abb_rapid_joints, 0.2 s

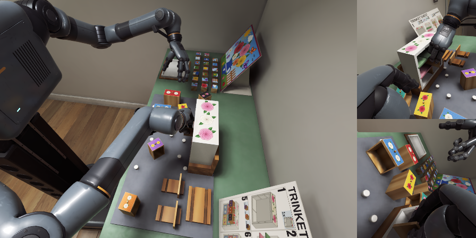R joints 51 38 -67 103 52 -43 -22, 574 53 160, 42 1 -91, 1 100 2, 2, tips 16 37 123, 24 56 125, 6 55 125, -14 43 56. L joints 10 52 5 106 91 -86 -13, 501 304 239, -27 -32 -91, -75 66 0, 96, tips 17 11 122, 28 -100 125, 6 -106 125, -13 -40 67. Torso joints 748. Base. Camera 547 -357 719, -1 64 -77, 100 4 2
T_ROB_R: MoveAbsJ [51.2,38.5,-66.6,102.9,52.0,-43.5,-22.5], vmax, fine, tool0;
T_ROB_R: g_MoveTo 1.9;
T_ROB_R: Set_thumb [16.5,37.1,123.4];
T_ROB_R: Set_index [24.3,56.0,124.7];
T_ROB_R: Set_middle [5.6,55.0,124.8];
T_ROB_R: Set_ring [-13.6,43.0,56.3];
T_ROB_L: MoveAbsJ [9.8,52.2,5.0,106.2,91.2,-86.0,-13.0], vmax, fine, tool0;
T_ROB_L: g_MoveTo 96.0;
T_ROB_L: Set_thumb [16.7,11.4,122.3];
T_ROB_L: Set_index [28.5,-100.3,125.3];
T_ROB_L: Set_middle [5.6,-105.6,124.6];
T_ROB_L: Set_ring [-13.1,-40.2,66.6];
Set_torso [747.7];
Set_base [0.0,0.0,0.0];

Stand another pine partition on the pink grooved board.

T_ROB_R: MoveAbsJ [51.2,38.5,-66.6,102.8,52.0,-43.4,-22.5], vmax, fine, tool0;
T_ROB_R: g_MoveTo 5.0;
T_ROB_R: Set_thumb [16.5,35.7,123.5];
T_ROB_R: Set_index [24.3,58.4,124.8];
T_ROB_R: Set_middle [5.6,57.4,124.9];
T_ROB_R: Set_ring [-13.4,42.5,56.7];
T_ROB_L: Set_thumb [16.9,11.1,122.0];
T_ROB_L: Set_index [29.0,-104.5,123.6];
T_ROB_L: Set_middle [5.6,-105.7,124.6];
T_ROB_L: Set_ring [-13.1,-40.2,66.9];
